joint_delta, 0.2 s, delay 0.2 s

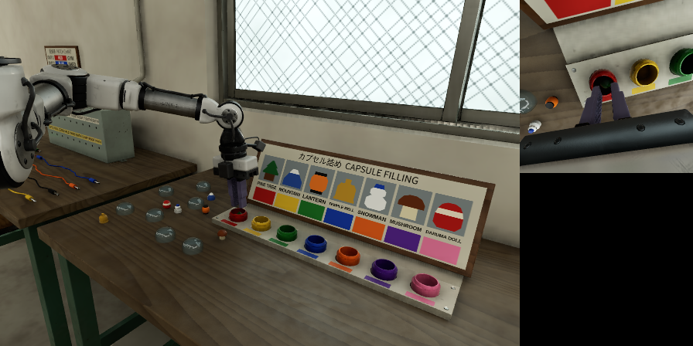R joints -55 97 99 105 -99 -74 -50, 734 2 59, 1 -11 -99, 2 -99 11, 16. Torso joints 641. Base. Camera 137 -526 416, 75 58 -33, 62 -79 2

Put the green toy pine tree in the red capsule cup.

R525536500503509462468500 B500500500
